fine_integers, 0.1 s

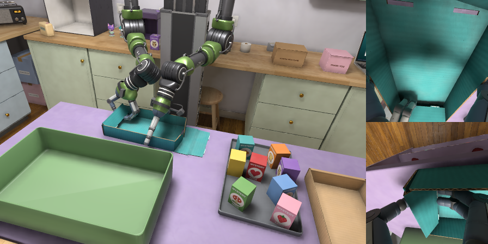R 445 -133 16, 24 -19 -95, 10 98 -17, 34, tips 0 -26 129, 12 25 131, -12 25 130. L 491 37 21, -2 -20 -98, 100 -4 -1, 126, tips 0 103 126, 12 -102 128, -12 -101 130. Base. Camera 1205 279 577, -81 -15 -57, -23 97 6
44459,-13266,1571,1118,28761,-2612,3371,0,-2584,12946,1151,2543,13117,-1152,2451,13042,49069,3695,2132,21631,20781,-2300,12610,0,10335,12635,1152,-10235,12821,-1151,-10079,12952,0,0,0

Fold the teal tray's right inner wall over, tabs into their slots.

44537,-13335,1427,1106,28750,-2626,3298,0,-2563,12938,1152,2429,13119,-1151,2457,13009,48948,3783,918,21583,20676,-2281,12610,0,9770,13106,1151,-8988,13749,-1151,-10294,12702,1,1,0
